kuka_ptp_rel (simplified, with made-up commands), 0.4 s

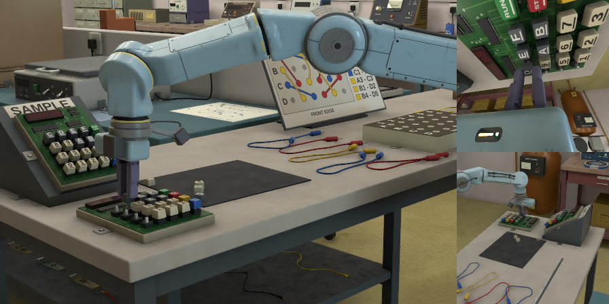R joints 37 70 -7 35 -16 86 -66, 632 -450 919, 7 0 -100, 1 100 0, 14. Torso joints 542. Camera 1334 548 1259, -66 -71 -23, -73 68 -2

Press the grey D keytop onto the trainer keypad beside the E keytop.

PTP_REL {A1 0.17, A2 4.39, A3 0.15, A4 -3.68, A5 0.27, A6 -0.66, A7 0.52}
GRIP(0.0)
